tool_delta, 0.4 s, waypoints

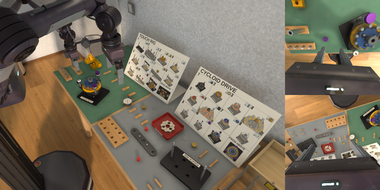R -108 469 631, 0 100 0, -45 0 89, 110. L -407 712 1020, 1 100 0, 51 -1 -86, 43. Base. Camera 869, 0 68 73, 100 0 0

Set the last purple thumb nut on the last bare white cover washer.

R500501500 L493463569501500469500 B501500500
